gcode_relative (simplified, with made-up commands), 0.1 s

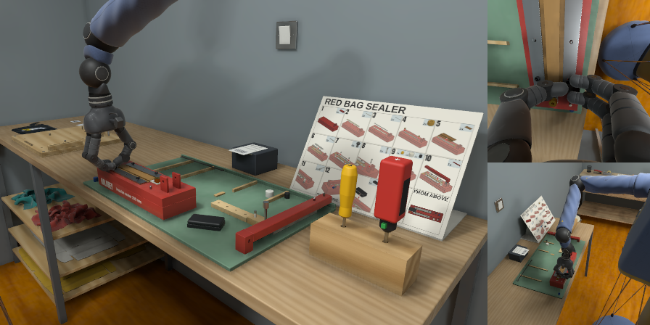R 514 110 81, 8 4 -100, -98 -19 -9, 0, tips 0 -13 159, 15 11 160, -15 8 159. Camera 260 -917 406, 54 79 -30, 82 -57 0

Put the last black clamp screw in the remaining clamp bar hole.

G91 G1 X0.0 Y0.0 Z0.0 A0.0 B0.0 C0.0 S1.8
M100 (thumb) 0.0 -1.0 0.0
M100 (index) 0.0 2.1 -0.1
M100 (middle) 0.0 2.1 -0.1
